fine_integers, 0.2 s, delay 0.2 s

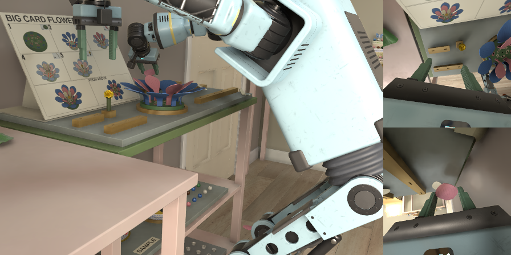R 727 -316 880, 15 -69 -70, 98 22 0, 50. L 485 292 991, 0 0 -100, -36 -93 0, 71. Base. Camera -219 1121 1085, 44 -86 -25, -88 -47 5
72652,-31614,87974,15344,19097,-6377,5038,48468,29158,99071,30841,-5825,-71,7118,0,0,0

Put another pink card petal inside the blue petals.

70934,-29113,90910,16034,19668,-5603,4792,48439,29156,99084,30842,-5825,-70,7118,-22,17,1
